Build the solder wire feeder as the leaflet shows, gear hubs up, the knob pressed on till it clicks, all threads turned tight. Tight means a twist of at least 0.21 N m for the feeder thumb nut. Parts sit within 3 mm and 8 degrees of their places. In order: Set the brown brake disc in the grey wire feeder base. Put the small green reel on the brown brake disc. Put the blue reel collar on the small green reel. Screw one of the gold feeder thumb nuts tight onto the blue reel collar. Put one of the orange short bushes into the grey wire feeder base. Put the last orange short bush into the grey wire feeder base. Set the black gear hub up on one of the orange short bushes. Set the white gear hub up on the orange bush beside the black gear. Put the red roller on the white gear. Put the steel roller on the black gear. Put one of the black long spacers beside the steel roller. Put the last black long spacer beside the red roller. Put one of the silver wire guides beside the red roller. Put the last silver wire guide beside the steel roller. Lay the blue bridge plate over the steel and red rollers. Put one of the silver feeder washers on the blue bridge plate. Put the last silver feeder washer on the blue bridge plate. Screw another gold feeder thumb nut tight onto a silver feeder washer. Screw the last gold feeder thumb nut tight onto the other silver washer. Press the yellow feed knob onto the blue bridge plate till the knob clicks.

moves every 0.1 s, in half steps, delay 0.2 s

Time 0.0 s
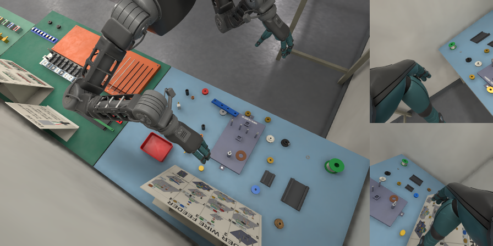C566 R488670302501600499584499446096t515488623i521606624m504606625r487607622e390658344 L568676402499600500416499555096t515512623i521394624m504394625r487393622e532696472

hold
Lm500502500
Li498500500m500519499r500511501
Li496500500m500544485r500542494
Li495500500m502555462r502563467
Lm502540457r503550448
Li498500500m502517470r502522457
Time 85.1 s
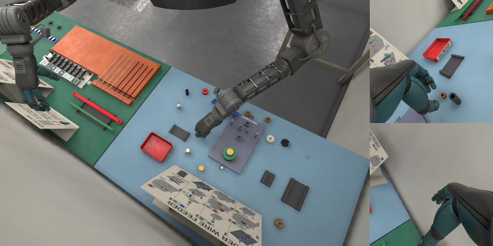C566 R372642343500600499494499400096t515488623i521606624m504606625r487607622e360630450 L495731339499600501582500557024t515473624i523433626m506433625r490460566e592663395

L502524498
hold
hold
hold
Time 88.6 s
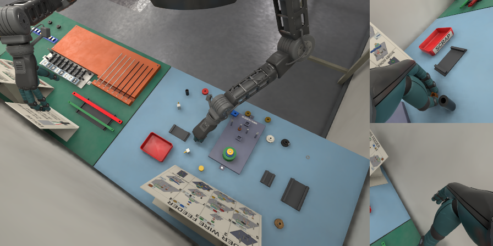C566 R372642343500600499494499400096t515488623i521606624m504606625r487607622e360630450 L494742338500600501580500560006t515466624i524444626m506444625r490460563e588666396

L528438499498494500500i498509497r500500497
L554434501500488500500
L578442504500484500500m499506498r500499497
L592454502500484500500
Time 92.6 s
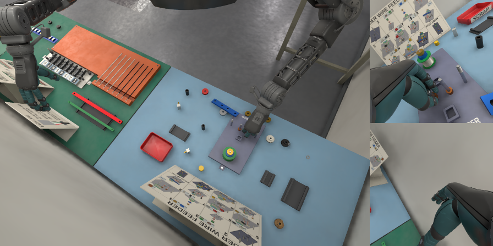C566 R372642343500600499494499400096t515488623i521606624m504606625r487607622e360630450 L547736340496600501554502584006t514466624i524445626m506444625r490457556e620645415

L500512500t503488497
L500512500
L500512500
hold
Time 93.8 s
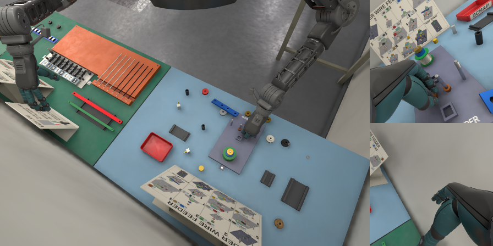C566 R372642343500600499494499400096t515488623i521606624m504606625r487607622e360630450 L547739340496600501554502584006t515466625i524445626m506445625r490457556e619647415

Lt500501500i500499500m500499500
Lt500503500i500497500m500497500
Lt500505500i500496500m500495500
L500496500t501508500i501488500m500491500r500502504
L500478500t501503500i500492500r500503506
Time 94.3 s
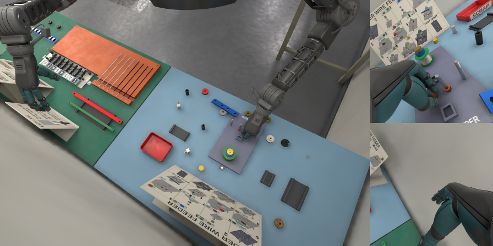C566 R372642343500600499494499400096t515488623i521606624m504606625r487607622e360630450 L547739340496600501554502584013t514469625i524442626m506441625r490457556e619646415

L500460500m500496500r500503507
L500448500r500501506
L500450500i499501500
L500468500
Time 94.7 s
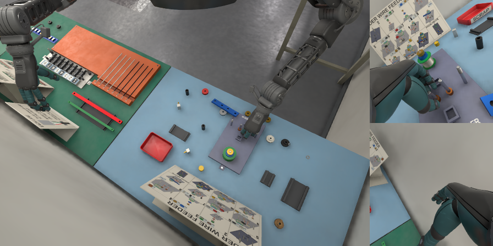C566 R372642343500600499494499400096t515488623i521606624m504606625r487607622e360630450 L547732340496600500554502584023t515473625i524434626m506435625r490460563e622643415

Lr500500501
hold
hold
Lt500501500i500498500m500501500
Lt499509501i499488502m499508494
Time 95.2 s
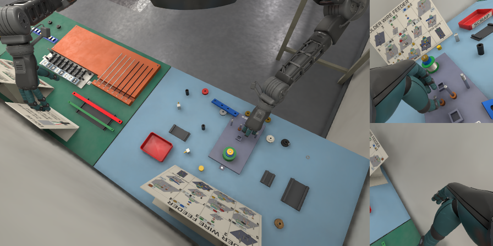C566 R372642343500600499494499400096t515488623i521606624m504606625r487607622e360630450 L547728340496600501554502584023t515472625i524435626m506435625r490460566e623641414

Lt499523502i497474502m499521476
Lt500533499i496467498m500521459
Lt500530497i493473496m501511463
Li494485496m501500477
Lt500508498m501499490
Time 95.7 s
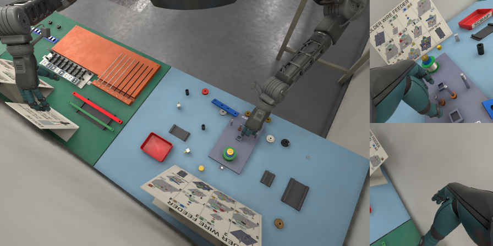C566 R372642343500600499494499400096t515488623i521606624m504606625r487607622e360630450 L547728340496600501554502584060t515504625i519400626m506458585r490460566e623641414

Lm500500495
hold
L504492500500502500500t500489502i500511502
L514476497500506500500
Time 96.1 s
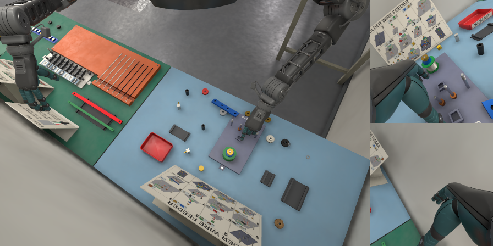C566 R372642343500600499494499400096t515488623i521606624m504606625r487607622e360630450 L547728340496600501554502584072t515512623i515394624m506457575r490460566e623641414

L533468490502512500500t500487500i500513500
L553472481502516502500t500491496i500511492
L569484475502518502500t500491492i500511488
L575494476504518502500t501489484i501511484
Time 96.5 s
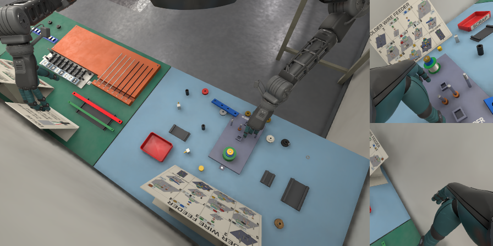C566 R372642343500600499494499400096t515488623i521606624m504606625r487607622e360630450 L551724339496600502559501581051t515498625i515409625m506457575r490460566e628632411

L575500474504516502500t501490486i500503493
L573506474504516502500t500495491i500503494
L573512476502516500500t499499499i500500499e500496496
L573522476502518500500t500500499i501501498e494518502
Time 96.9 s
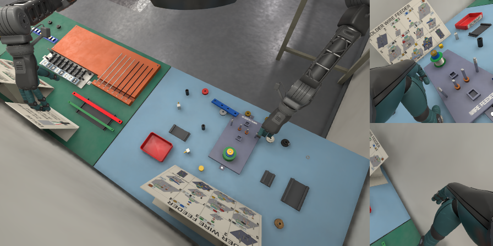C566 R372642343500600499494499400096t515488623i521606624m504606625r487607622e360630450 L568723333495600504569501572031t516484608i516421610m506457575r490460566e631622406

L571532477504520502500t500498500i500501500
L565540477504520502500t500499498i500501499
L557546479502518502500t500498500i500502500m500500499
L541552486502516500500t501496499i501504499m500500497r500499498
